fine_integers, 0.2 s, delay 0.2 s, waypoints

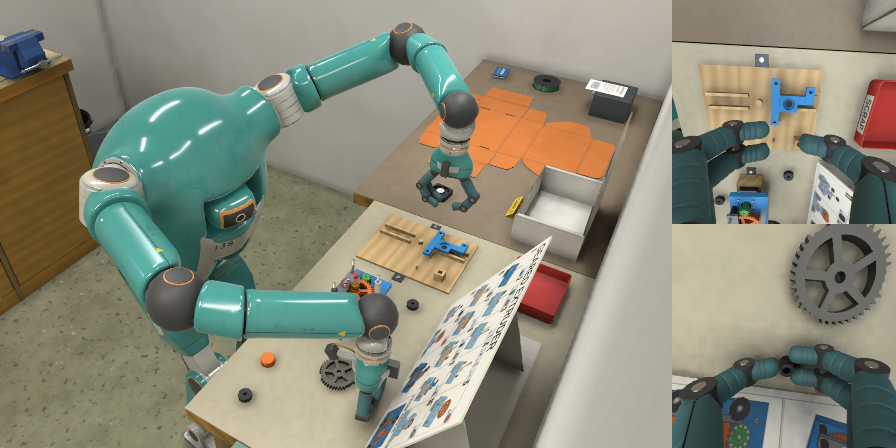R 613 -150 853, 0 0 -100, -33 94 0, 8, tips 0 -13 129, 12 12 131, -12 13 130. L 508 282 986, 2 0 -100, 99 10 1, 26, tips 0 22 130, 12 -21 131, -12 -21 131. Base. Camera 937 -683 1783, -46 62 -64, 80 61 1
61298,-14988,85279,5303,-30956,-34,847,0,-1302,12940,1151,1236,13058,-1151,1274,13030,50849,28224,98605,20950,23224,111,2643,0,2242,12976,1152,-2132,13106,-1152,-2090,13056,0,0,0

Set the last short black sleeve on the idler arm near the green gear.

61246,-15049,85278,5296,-30936,-43,126,0,-1074,12945,1151,733,13060,-1152,769,13032,50839,28315,98600,20826,23304,88,2611,0,2219,12976,1151,-2143,13097,-1152,-2135,13048,42,-50,0
